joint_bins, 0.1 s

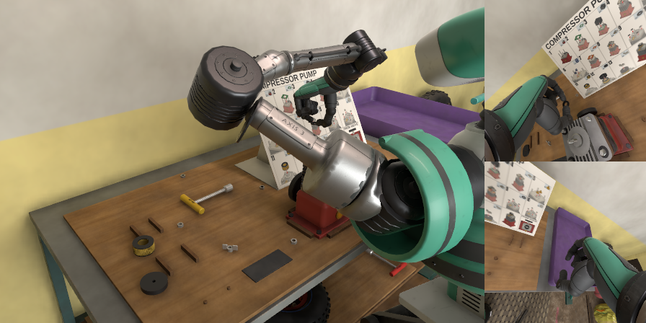R joints 127 90 -75 122 90 -95 37, 416 -343 284, 0 1 -100, 100 -9 0, 12, tips 17 28 107, 18 66 108, 6 43 74, -10 41 66, -21 38 59. L joints 144 48 -101 130 88 -94 96, 423 127 228, 3 1 -100, -96 -29 -3, 5, tips 18 -33 106, 18 -60 108, 6 -45 63, -10 -42 56, -22 -42 51. Torso joints 198. Base. Camera -297 638 578, 81 -37 -46, -41 -91 1

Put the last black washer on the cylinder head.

128 128 128 128 128 128 128 32 128 128 128 128 128 128 128 128 128 128 128 128 128 128 128 128 122 129 130 131 126 140 0 128 128 128 128 128 128 128 128 128 128 128 128 128 128 128 128 128 128 128
